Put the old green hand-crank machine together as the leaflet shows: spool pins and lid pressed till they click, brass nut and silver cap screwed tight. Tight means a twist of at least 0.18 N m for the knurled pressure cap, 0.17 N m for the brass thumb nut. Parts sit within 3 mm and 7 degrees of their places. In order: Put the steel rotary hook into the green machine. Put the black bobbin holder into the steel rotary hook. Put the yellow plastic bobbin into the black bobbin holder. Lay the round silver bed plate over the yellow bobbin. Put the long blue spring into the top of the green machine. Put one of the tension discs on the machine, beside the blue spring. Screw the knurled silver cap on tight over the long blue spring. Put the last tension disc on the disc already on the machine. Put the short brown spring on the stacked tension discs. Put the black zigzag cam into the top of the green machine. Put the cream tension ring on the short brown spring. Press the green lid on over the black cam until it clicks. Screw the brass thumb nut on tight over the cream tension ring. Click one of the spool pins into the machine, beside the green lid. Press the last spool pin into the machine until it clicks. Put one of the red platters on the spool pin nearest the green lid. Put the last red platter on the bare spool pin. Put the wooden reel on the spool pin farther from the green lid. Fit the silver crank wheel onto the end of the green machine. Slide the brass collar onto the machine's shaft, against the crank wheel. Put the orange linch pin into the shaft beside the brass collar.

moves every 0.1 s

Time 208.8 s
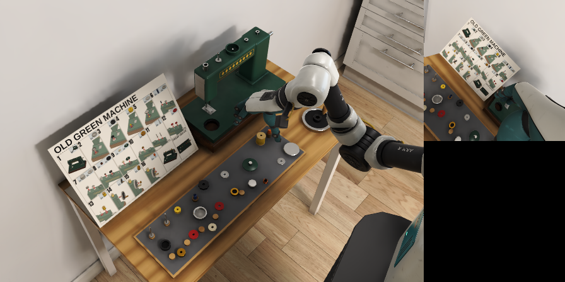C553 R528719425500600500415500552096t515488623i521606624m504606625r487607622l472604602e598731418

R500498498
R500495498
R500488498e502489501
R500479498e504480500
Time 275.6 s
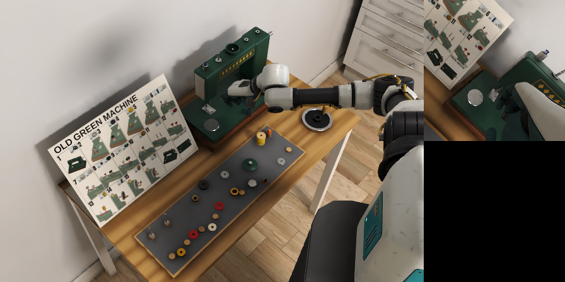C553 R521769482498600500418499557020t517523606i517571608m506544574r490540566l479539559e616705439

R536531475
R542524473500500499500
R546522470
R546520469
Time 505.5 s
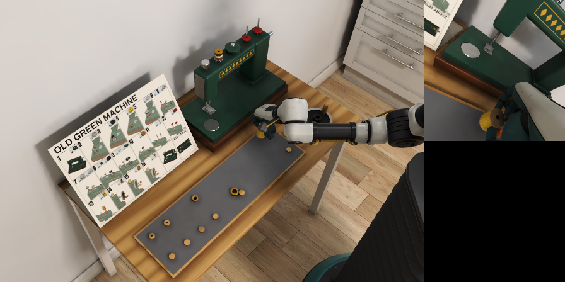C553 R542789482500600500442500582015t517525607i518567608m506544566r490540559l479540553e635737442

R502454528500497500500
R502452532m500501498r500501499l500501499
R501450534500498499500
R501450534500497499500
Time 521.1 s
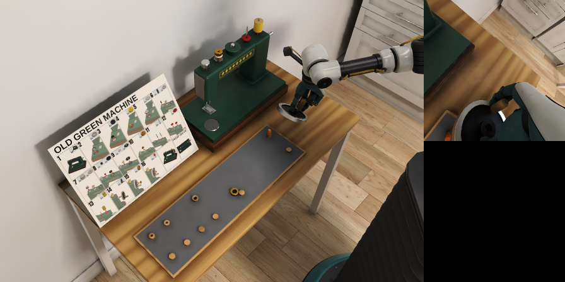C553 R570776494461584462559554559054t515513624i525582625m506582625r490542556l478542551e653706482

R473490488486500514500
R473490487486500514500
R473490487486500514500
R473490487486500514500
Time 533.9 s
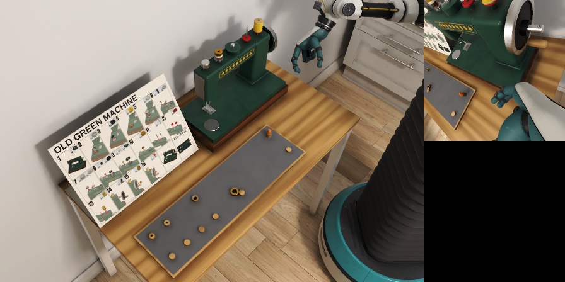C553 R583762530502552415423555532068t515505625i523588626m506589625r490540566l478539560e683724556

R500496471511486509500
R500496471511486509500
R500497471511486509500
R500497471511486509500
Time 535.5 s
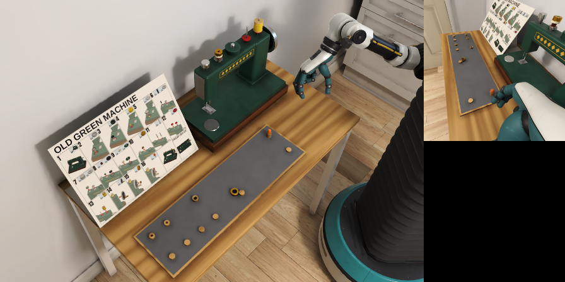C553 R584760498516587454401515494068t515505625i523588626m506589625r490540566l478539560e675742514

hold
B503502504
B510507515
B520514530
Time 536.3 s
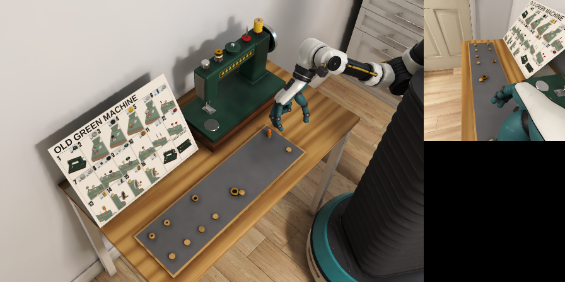C553 R562760465524587457404515477068t515505625i523588626m506589625r490540566l478539560e649741496

B540530562
B536527555
R504497502 B530522546
B521515533
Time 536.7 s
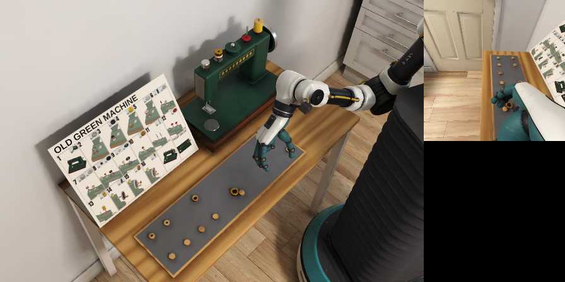C553 R546760427532587463410516460068t515505625i523588626m506589625r490540566l478539560e628742477

B511507517
hold
hold
hold
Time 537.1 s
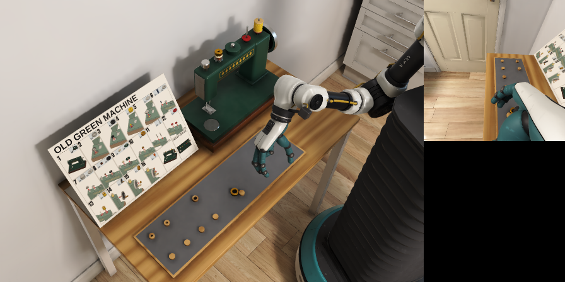C553 R546760425532587463411515458068t515505625i523588626m506589625r490540566l478539560e625742474

hold
hold
hold
hold
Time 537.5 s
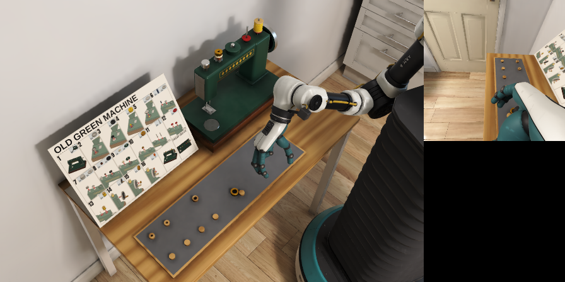C553 R545760424532587463411515458068t515505625i523588626m506589625r490540566l478539560e624742473

hold
hold
hold
R500499499m500499500
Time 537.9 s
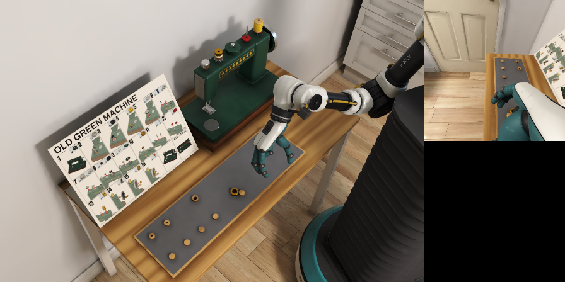C553 R545760424532587463410515458068t515505625i523588626m506589625r490540566l478539560e624741473

R497502499501498502500t500511500i500489500m500488500
R493506499502496504500
R487512500504492506500t500511500i500489500m500488500
R482517500505489509500t500509500m500495500
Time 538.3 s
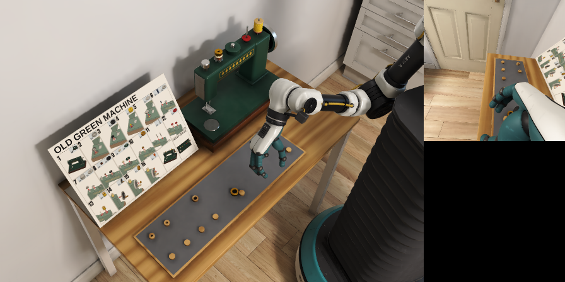C553 R541764425529590469413512452044t515517625i523576626m506575626r490540566l478539560e623741472

R478521500506487511500t500502500i500495500m500495500
R477523501507487512500t500503500i500496500
R476523501507487513500t500504499i500497499m500497499
R476524501507486513500t501517496i500492498m500492497r500500498l501501498
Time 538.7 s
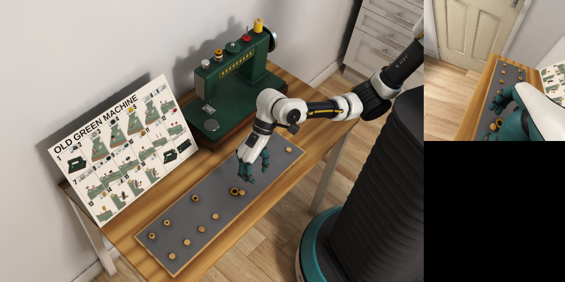C553 R531774426519597482423503437033t515523624i523571625m506571625r490540566l478539560e617740469

R476524501507486513500t500505499i500497499m500497499r500500499l501500500
R477524501506486512500t499497501i500502501m500502501r500500501
R479523501506487512500t499492502r500500501l500500501
R480523501506488511500
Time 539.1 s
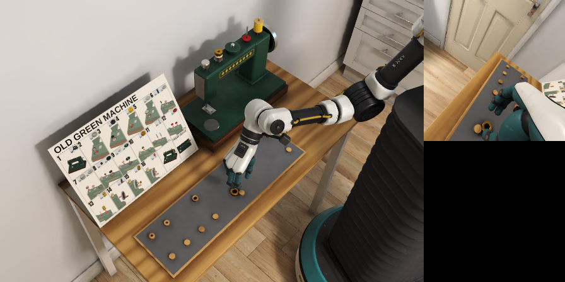C553 R522783427507599492434499425031t515524624i523571625m506570625r490540566l479539560e611737466

R485523500505491509500
R490521500503494506500
R496516500502497504500
R499510500
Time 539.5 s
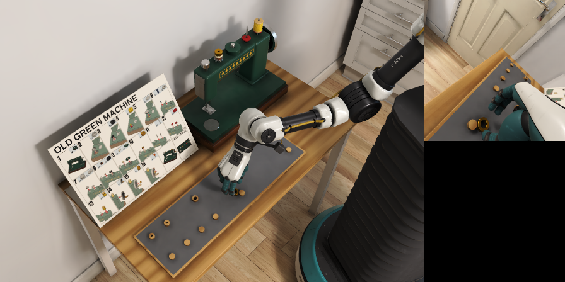C553 R517793428498600498442497418034t515523624i523571626m506571625r490540566l479539560e607735463

R501504500
hold
hold
hold
R501501499
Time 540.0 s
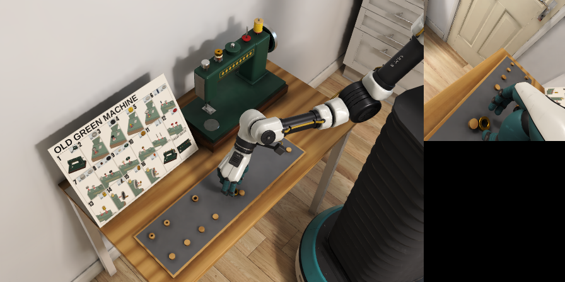C553 R517794428498600498442497418034t515523624i523571626m506571625r490540566l479539560e607735463

R502505499
R502509499
R502510500
R501509500
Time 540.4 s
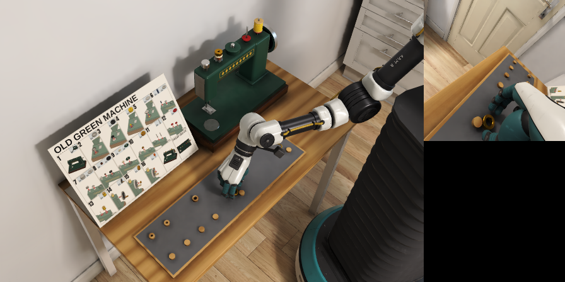C553 R517798428498600498442497418034t515523624i523571626m506571625r490540566l479539560e607735463

R501506500
hold
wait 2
R501500500t500506500i500494500m500495500
hold
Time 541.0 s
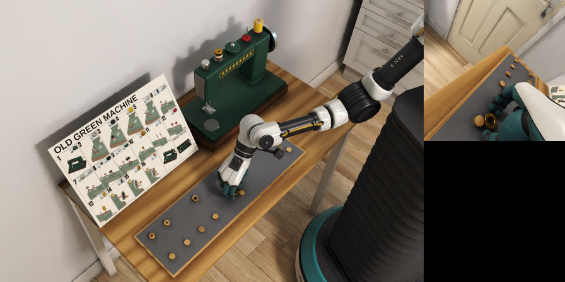C553 R517799428498600498442497418033t515523624i523571626m506571625r490540566l479539560e606735463

Rt500506500i500494500m500495500
Rt500506500i500494500m500495500
Rt500506500i500494500m500495500
Rt500503500i500498500m500495500
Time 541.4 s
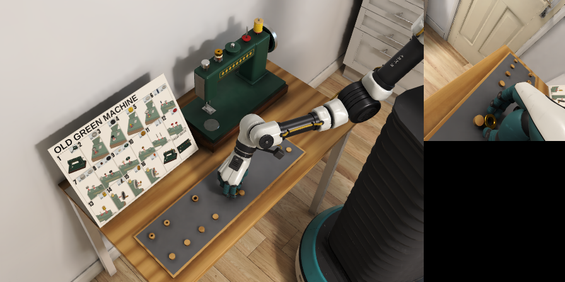C553 R517799428498600498442497418021t515527625i524563626m506563625r490540566l479539560e606735463

R501501499t500504499i500497499m500499500
Rt500508498i500495499m500498499r500500499l500500499
Rt501512497i499494498m500497498r500500497l500500497
R501500499l501500497
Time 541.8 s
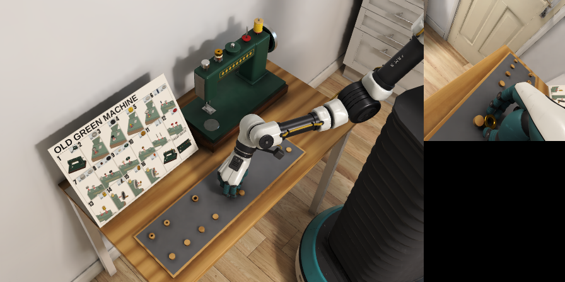C553 R517799428498600498442497418020t515527625i524562626m506562625r490540565l479539558e606735462

R501497499t501512497i499494498m500496498r500500497
R501491499r500500497l501501497
R501483500499500500500
R500477502498501499500r500500497l500500498
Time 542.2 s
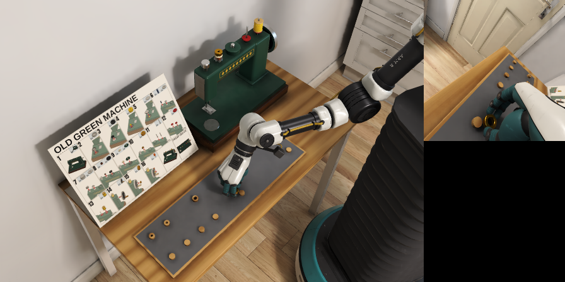C553 R517797428498600497442497418019t514528625i524562626m506563625r490540561l479540555e607735463

R500476506494504498500r500501497l500500498
R499477509491507497500
R499481514487509495500
R499484516485510494500t503511497r500501498l500501498
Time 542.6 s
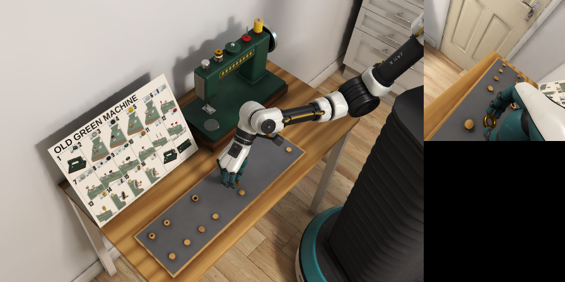C553 R516788431502599486435490424019t514528625i524562626m506563625r490541558l479540553e608735470

R498485517484512494500
R499486516484512494500
R499486516484512494500r499501499l500501499
R499486517484512494500
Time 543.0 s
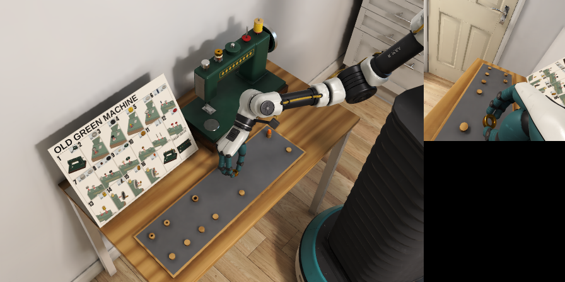C553 R516783437506593464423481439019t515528624i524562626m506563625r490542556l478541551e609735483

R499485516484512494500
R499486517484512494500
R499486516485512494500
R499486516485511494500
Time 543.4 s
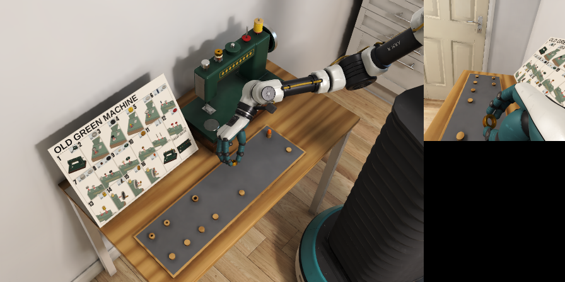C553 R515777443505582443412476458019t515528624i524562626m506562625r490542556l478542551e612733494

R500487515485511494500
R500490515485511494500
R501498511488509495500
R500504507492506497500
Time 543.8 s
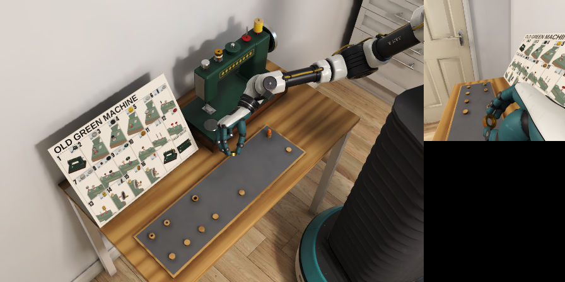C553 R514774449501569427406477476019t515528624i524562626m506562625r490542556l478542551e614730502

R500508503496503499500
R500508501
hold
R501501499
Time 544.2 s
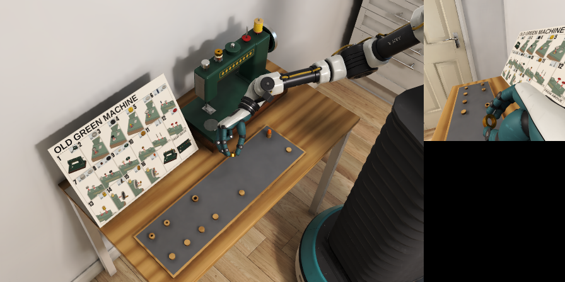C553 R514777450500566425405477480019t515528624i524562626m506562625r490542556l478542551e614730502

hold
hold
R501498499
B497499496
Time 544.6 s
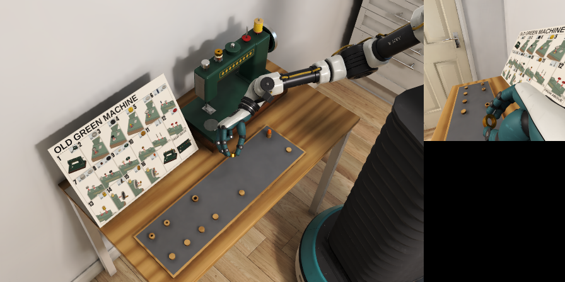C553 R514777450500566425405477480019t515528624i524562626m506562625r490542556l478542551e614730501

B489498484
B476496467
B465494452
B456492441
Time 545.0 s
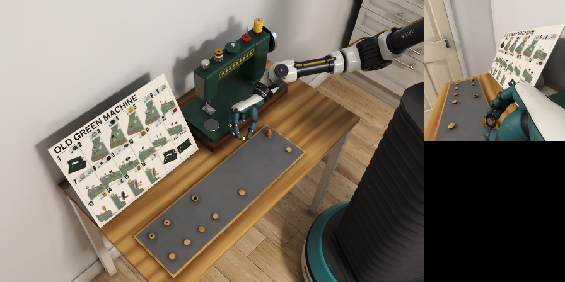C553 R527778472492566426403477490019t515528624i524562626m506562625r490542556l478542551e629730511

B451492434
B451492433
B453493436
B461494446
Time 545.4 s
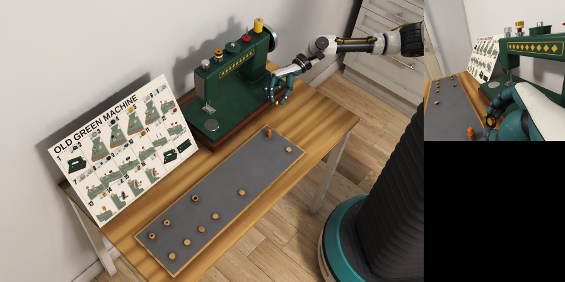C553 R558777508477566428403477509019t515528624i524562626m506562625r490542556l478542551e664731526

B471495459
B482497474
hold
hold
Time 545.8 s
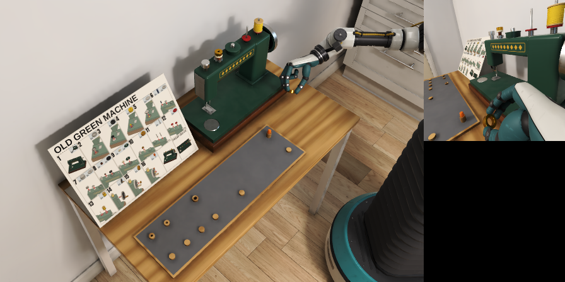C553 R569777517473566430404477516019t515528624i524562626m506562625r490542556l478542551e680731529

hold
hold
Ri498493498r500501500
hold
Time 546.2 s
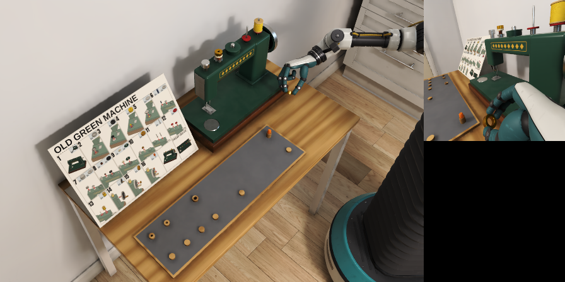C553 R568777517473566430404477515019t515528624i524562626m506562625r490543556l478542551e680730530

hold
hold
hold
R500495499
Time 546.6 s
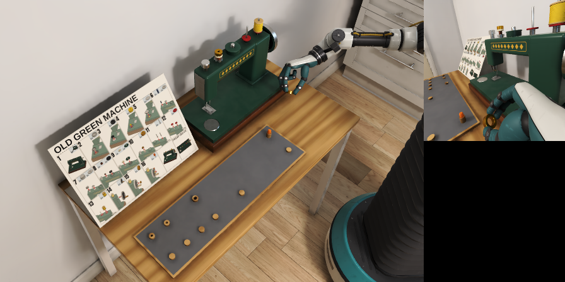C553 R568777517473566430404477515019t515528624i524562626m506562625r490543556l478542551e680730530

R501490500
R502484506497502500500
R503480514494504500500
R504480525490507500500
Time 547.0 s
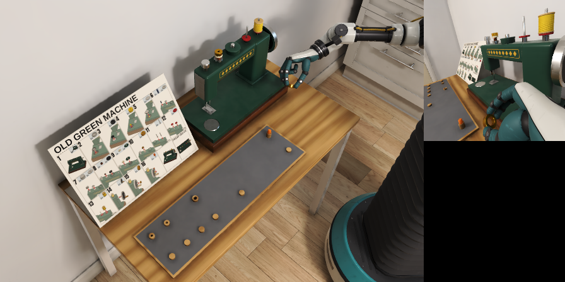C553 R569771521470562428405478520019t515528624i524562626m506562625r490543556l478542551e682729533

R506482533487509500500
R507484540484511500500
R507484541483512501500
R507485541484512501500
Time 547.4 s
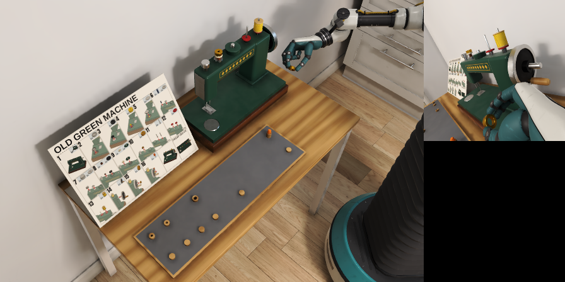C553 R571765537458545421409484539019t515528624i524562626m506562625r490543556l478542551e685721544

R507484541483512500500
R506483540483512500500
R506484540483512500500
R504485539483512501500
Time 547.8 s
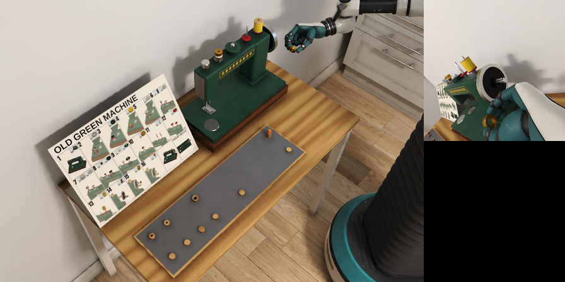C553 R573758554445527421417495556019t515528624i524562626m506562625r490543556l478542551e687714551

R500487538483512501500
R490490534483512500500
R480494530483512500500
R474498523485511500500
